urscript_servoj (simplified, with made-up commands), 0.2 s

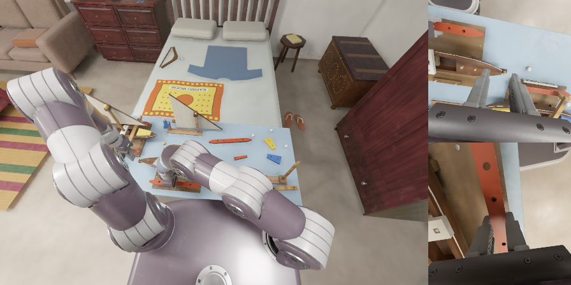R joints -61 72 13 64 0 31 -28, 289 234 64, 0 -1 -100, -100 1 0, 23. L joints 40 26 27 103 0 24 -41, 336 423 231, 0 0 -100, 1 100 0, 34. Torso joints 832. Base. Head 5 57. Camera 11 10 914, 54 4 -84, 9 -100 0
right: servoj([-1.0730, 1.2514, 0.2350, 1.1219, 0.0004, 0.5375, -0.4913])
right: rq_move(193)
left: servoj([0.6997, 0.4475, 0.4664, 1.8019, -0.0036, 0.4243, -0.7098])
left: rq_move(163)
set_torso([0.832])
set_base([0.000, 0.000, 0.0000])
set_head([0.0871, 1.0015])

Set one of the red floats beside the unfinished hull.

right: servoj([-1.0768, 1.2610, 0.2341, 1.1132, 0.0041, 0.5323, -0.4904])
right: rq_move(255)
left: servoj([0.7000, 0.4476, 0.4663, 1.8018, -0.0026, 0.4246, -0.7111])
